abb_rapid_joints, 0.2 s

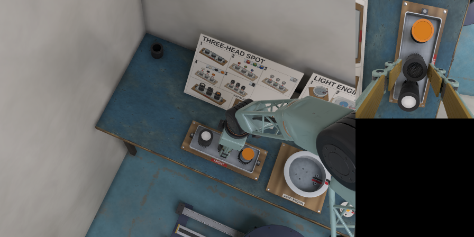R joints 36 31 125 0 23 -39, 519 -355 99, 0 0 -100, -4 100 0, 68. Torso joints 89. Base. Camera 571 40 1412, 12 -30 -95, -92 -40 1
MoveAbsJ [36.0,31.1,125.3,0.2,23.4,-38.7], vmax, fine, tool0;
g_MoveTo 67.7;
Set_torso [88.8];
Set_base [0.0,0.0,0.0];

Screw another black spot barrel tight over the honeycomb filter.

MoveAbsJ [36.1,31.1,125.2,0.5,23.7,-40.3], vmax, fine, tool0;
Set_base [-0.1,0.0,0.0];
